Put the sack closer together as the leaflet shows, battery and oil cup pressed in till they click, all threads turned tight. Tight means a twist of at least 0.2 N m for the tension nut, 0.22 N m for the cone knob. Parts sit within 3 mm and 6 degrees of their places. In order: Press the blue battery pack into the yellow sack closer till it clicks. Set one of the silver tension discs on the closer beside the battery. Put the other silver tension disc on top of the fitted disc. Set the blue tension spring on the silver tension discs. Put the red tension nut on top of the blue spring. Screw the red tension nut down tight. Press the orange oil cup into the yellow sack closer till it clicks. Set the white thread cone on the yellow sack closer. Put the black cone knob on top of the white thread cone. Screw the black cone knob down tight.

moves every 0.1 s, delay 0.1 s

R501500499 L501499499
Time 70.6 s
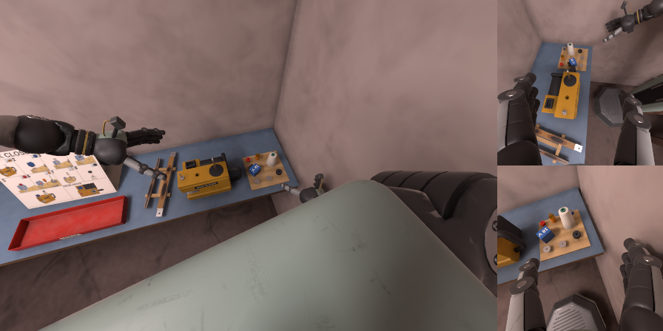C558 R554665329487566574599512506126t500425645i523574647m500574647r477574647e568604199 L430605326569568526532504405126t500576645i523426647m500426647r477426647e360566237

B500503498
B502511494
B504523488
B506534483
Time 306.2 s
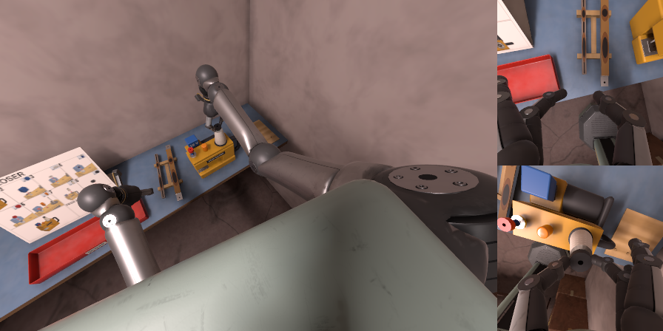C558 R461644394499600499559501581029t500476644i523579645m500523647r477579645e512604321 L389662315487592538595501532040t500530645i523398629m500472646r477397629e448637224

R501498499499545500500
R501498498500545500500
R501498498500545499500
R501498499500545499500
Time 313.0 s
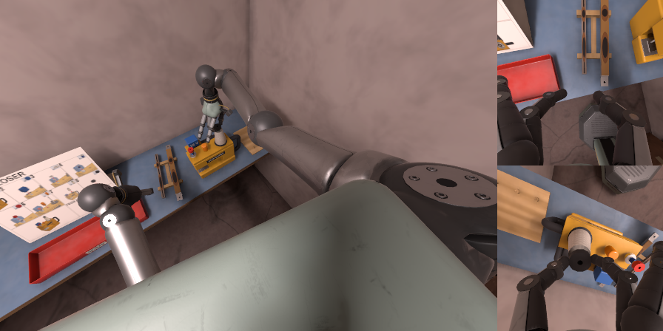C558 R461644395500600499446499416032t500475645i523602629m500524647r477602629e510585334 L389662315487591538595501532040t500530645i523398629m500472646r477397629e447637225

R501498498500545499500t500507498i500495504m500485496r500494505
R502498498500545499500t500510497i500494505m500482494
R502499498500545500500i500494505m500484495r500494505
R502498498500544500500t500511497i500494505m500484495r500494505
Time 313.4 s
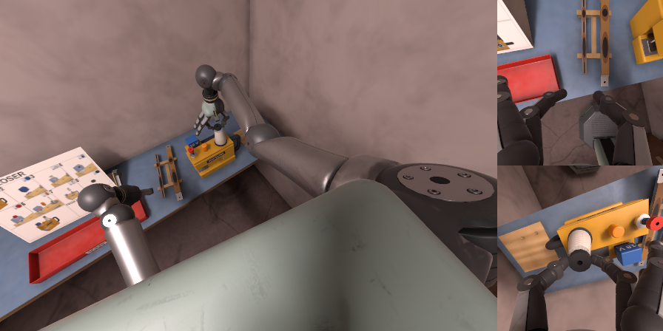C558 R461644394501600498405500470030t500475645i523598633m500522646r477597634e509592329 L389662315487592538595501532040t500530645i523398629m500472646r477397629e448637224

R502498498501544499500i500493505r500493505
R502498498501545499500t500510497i500493505r500493505
R502498498500544499500i500493504m500483494
R502498499500545499500i500493504r500495503
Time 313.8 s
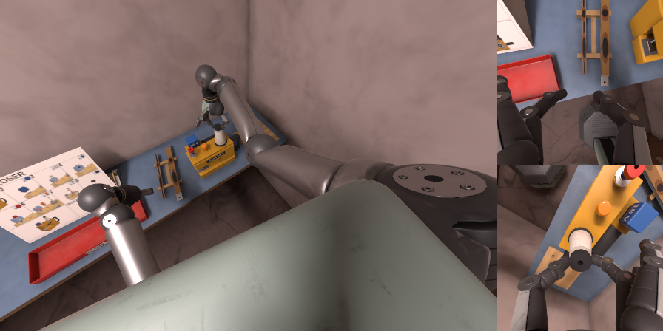C558 R461644394500600498407501538030t500476644i523590639m500523647r477590639e509598324 L389662315487591538595501532040t500530645i523398629m500472646r477397629e448637224

R502499499501545499500i500493504r500497502
R502498498501545500500i500493504
R502498498500544500500i500493503r500498501
R502499499500545499500
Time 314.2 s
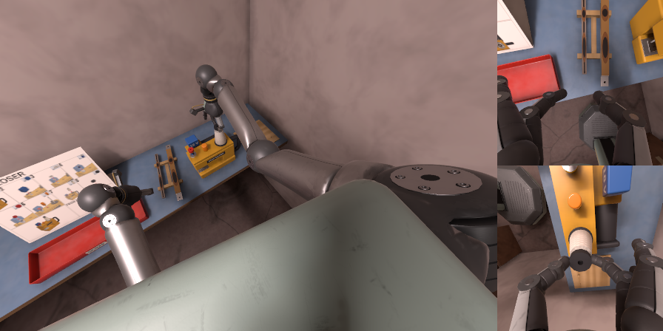C558 R461644394500600498452502588030t500476644i523582643m500523647r477587641e510602322 L389662315487591538595501532040t500530645i523398629m500472646r477397629e448637224

R502498499500545499500
R502498498500545499500i500499501r500498501
R502498498500545499500
R502498499500545499500
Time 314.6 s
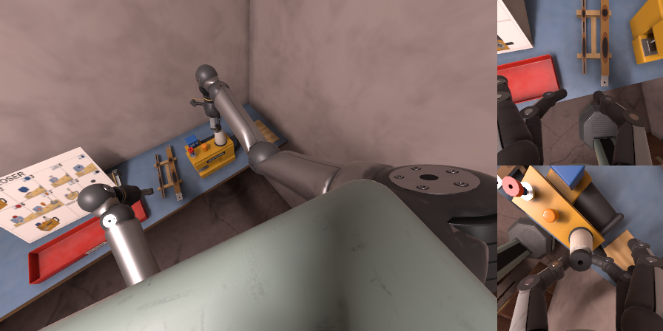C558 R461644394500600498519502598030t500476644i523578645m500523646r477584643e511603321 L389662315487592538595501532040t500530645i523398629m500472646r477397629e448637224

R502498498500545499500
R502498498500545499500
R501498499500545500500
R501498499500545500500
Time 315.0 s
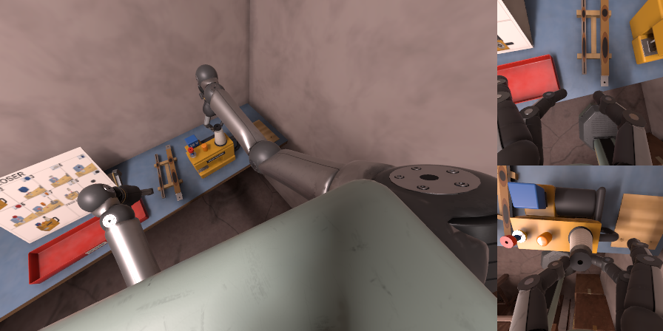C558 R461644394500600498577501564029t500476644i523578645m500523646r477583643e512603322 L389662315487591538595501532040t500530645i523398629m500472646r477397629e448637224

R502498498500545499500
R501498499500545499500
R501498499500544499500
R501498498500545499500
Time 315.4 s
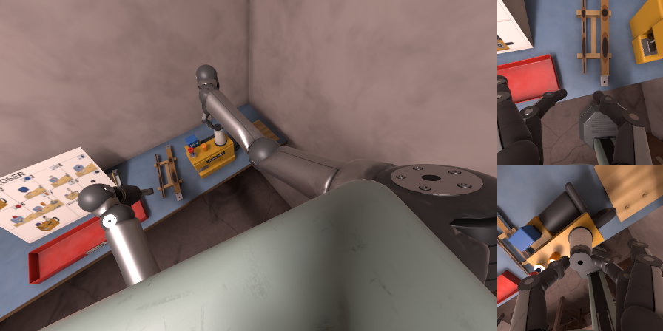C558 R461644395499600498600501499029t500476644i523578645m500523646r477583643e511601323 L389662315487592538595501532040t500530645i523398629m500472646r477397629e448637224

R501497499500544499500
R501497499500545499500
R501498499500545499500
R501498499500545499500
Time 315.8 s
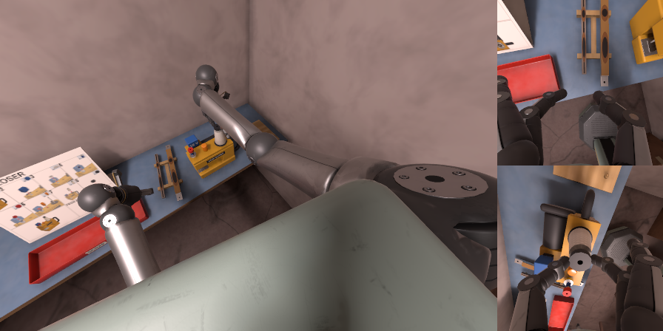C558 R461644395500600498577499436029t500476644i523578645m500523646r477583643e509598325 L389662315487591538595501532040t500530645i523398629m500472646r477397629e447637224

R501497499500545500500r500498501
R501497499501541500500
R501497499500532499500
R501497499500522499500
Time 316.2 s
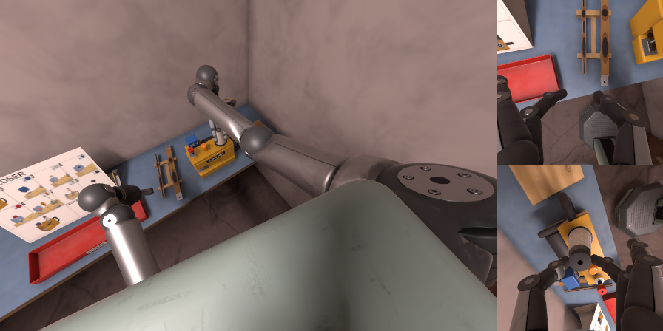C558 R461644395499600499523499403029t500476644i523578645m500523646r477582644e506592327 L389662315487591538595501532040t500530645i523398629m500472646r477397629e447637225

hold
R501497499500502500500
hold
hold
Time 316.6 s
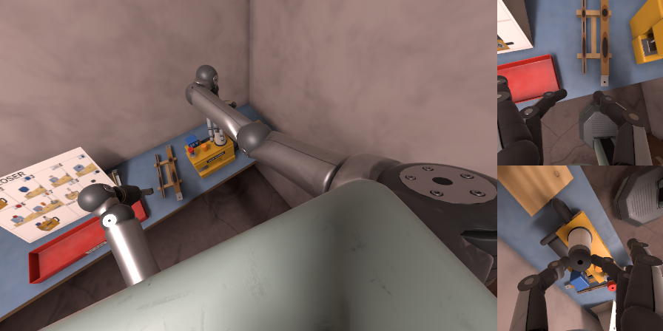C558 R461644395500600499509499400029t500476644i523578645m500523646r477582644e504590327 L389662315487591538595501532040t500530645i523398629m500472646r477397629e447637225

Rt500506498m500489497
R501497499501495500500t500501500m500498500
R501497499501482500500t500499500m500501500
R501498498500468500500
R502499498500455500500t500498500m500500499
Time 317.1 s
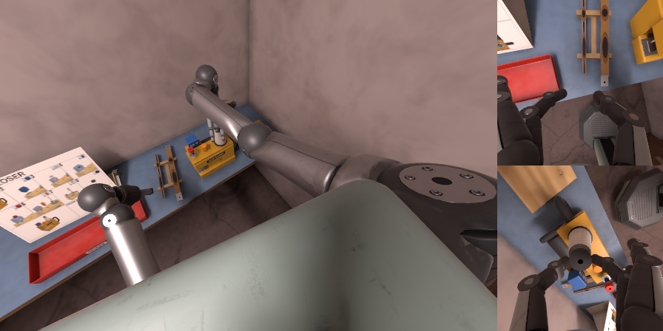C558 R461644395499600499520499402031t500475645i523578645m500524647r477582644e505591327 L389662316487591538595501532040t500530645i523398629m500472646r477397629e448637225

R503499499501447501500m500501500
R503499499501444501500t500495500m500504500
R502499499500443501500t500494500i500511494m500505500r500509494
R501499499500443501500t500496500i500516490m500504500r500512492
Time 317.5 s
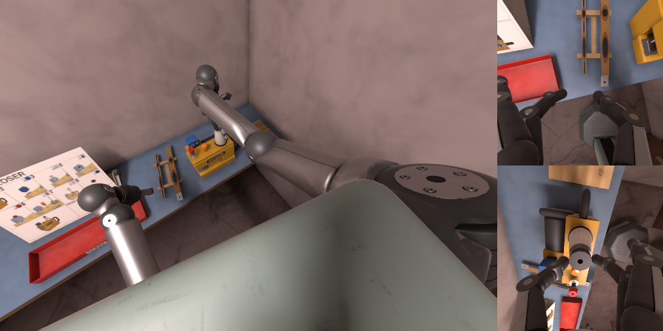C558 R461644395499600499582500443036t500473645i523578645m500526647r477582644e509597326 L389662316487591538595501532040t500530645i523398629m500472646r477397629e448637225

R501499499501443501500i500517489r500513491
R501499498501444501500i500513491r500512491
R501499498500443501500i500508494r500509493
R501499498500443500500i500506495
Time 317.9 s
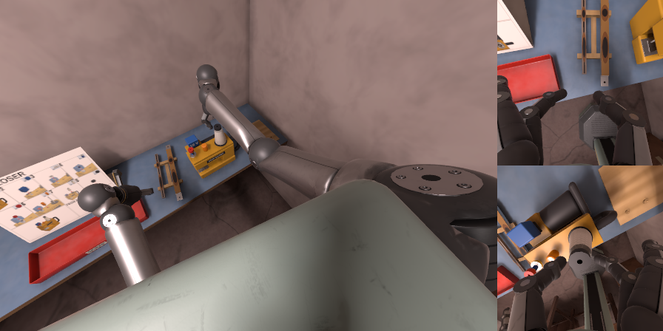C558 R461644395499600499596501526043t500469645i523595635m500530647r477595635e512602324 L389662316487591538595501532040t500530645i523398629m500472646r477397629e448637225

R501499499501444500500i500505496r500504497
R501499499501444501500
R501499499500444501500
R501499499500443501500
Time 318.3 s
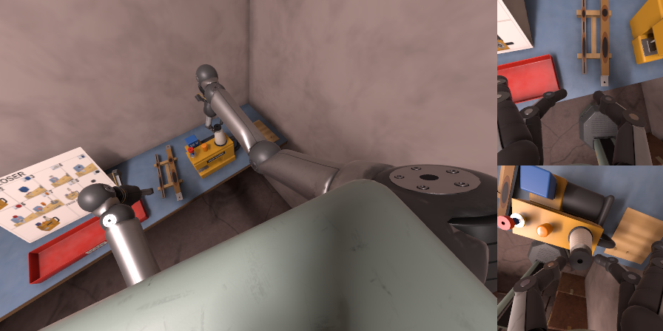C558 R461644395500600498542502591043t500469645i523602629m500530647r477602630e512603322 L389662316487591538595501532040t500530645i523398629m500472646r477397629e448637225

R501499499500443501500
R501499499500443500500
R501499499500443500500
R501499499500443501500
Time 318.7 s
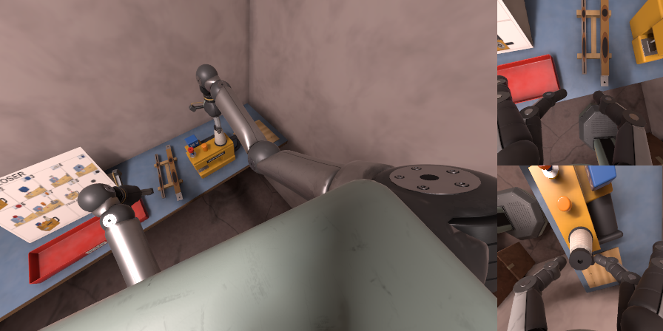C558 R461644395500600498457502590043t500469645i523603629m500530647r477602629e510602322 L389662316487591538595501532040t500530645i523398629m500472646r477397629e447637225

R501499499500444501500
R501499498501443500500e497487509
R501499498501443500500
R501498499500444501500
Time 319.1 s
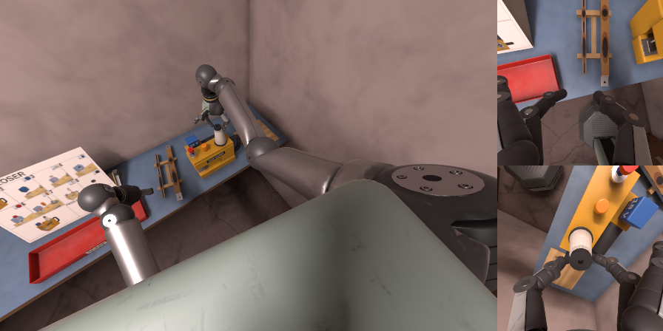C558 R461644395501600499403501525043t500469645i523603629m500530647r477602629e509599324 L389662316487591538595501532040t500530645i523398629m500472646r477397629e447637225

R501499499500444501500
R501499498500443500500
R501498498500443500500
R502498499500444500500
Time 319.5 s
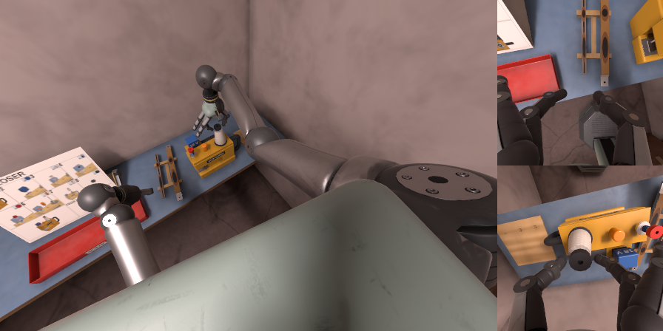C558 R461644395500600499419500442043t500469645i523603629m500530647r477602629e509593328 L389662316487591538595501532040t500530645i523398629m500472646r477397629e447637225

R502499498500446500500
R502499498500458500500
R502498498500472500500
R502498498500487501500
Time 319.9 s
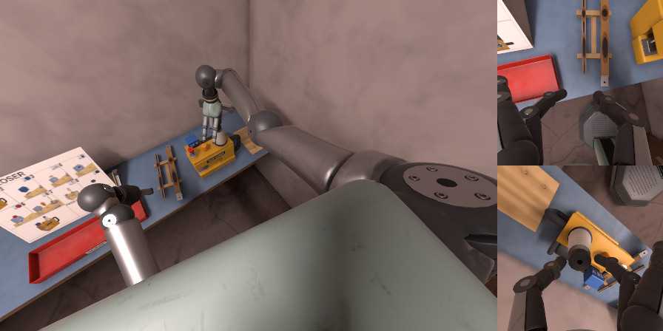C558 R461644395500600500483500401043t500469645i523603629m500530647r477602629e511585334 L389662315487591538595501532040t500530645i523398629m500472646r477397629e447637224

R501498498500496501500
hold
hold
hold
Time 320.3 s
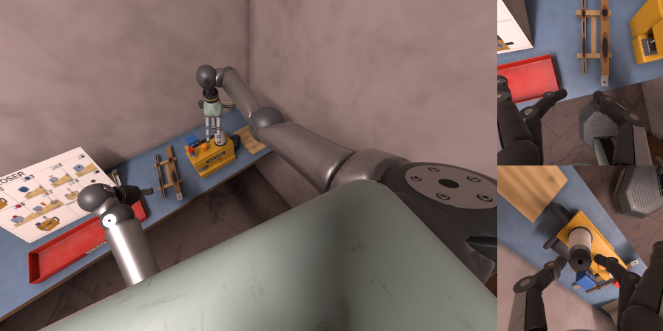C558 R461644395500600500495500400043t500469645i523603629m500530647r477602629e511583335 L389662315487591538595501532040t500530645i523398629m500472646r477397629e447637225

R501499497500501500500t500503500m500496500
R501500496t500505500m500495500
R501500496500503500500m500495500
R501499497500505500500t500505500m500495500
R501499498500513500500t500499500m500495500
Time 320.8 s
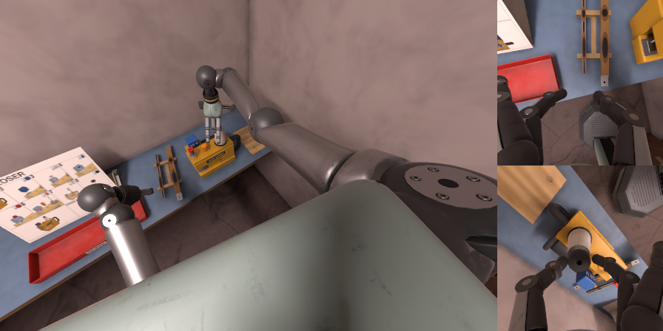C558 R461644394500600499493499400036t500472645i523603629m500526647r477602629e511584335 L389662315487591538595501532040t500530645i523398629m500472646r477397629e447637225

R501499498500526500500t500499500m500495500
R501498497500536500500t500503499m500495498
R501498498500541500500t500510497i500495504m500487495r500496504
R502498498500544500500t500515496i500494505m500480492r500494505
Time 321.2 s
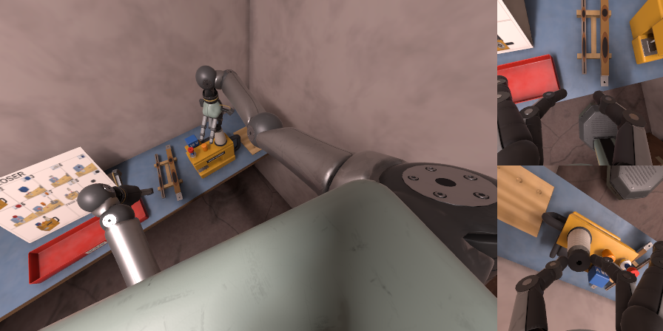C558 R461644394500600499458499409032t500472645i523603629m500522647r477602629e510587333 L389662315487591538595501532040t500530645i523398629m500472646r477397629e447637225

R502499498500544500500t500515496i500494505m500479492r500494505
R502499498500544500500t500515496i500494505m500479492r500494505
R502498498500544500500i500494505r500494505
R502498498500544500500i500493505m500478492r500493505
